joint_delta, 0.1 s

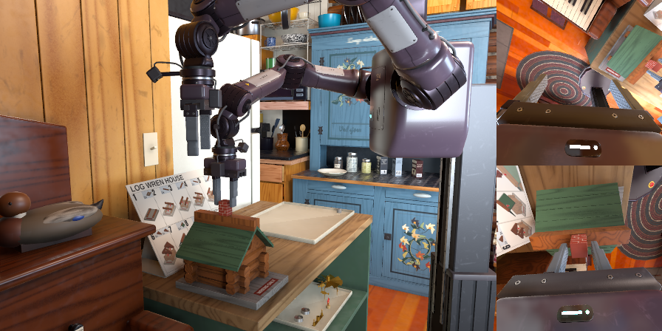R joints 103 -3 -118 65 -68 23 95, 544 31 241, 0 0 -100, -91 42 0, 40. L joints 136 34 -140 81 -77 39 125, 553 308 421, 0 0 -100, 0 -100 0, 110. Torso joints 904. Base. Camera 384 1102 499, 9 -99 -14, -100 -9 -1

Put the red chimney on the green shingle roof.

R548532516554480518511530 L501500500501500500501500 B500500500
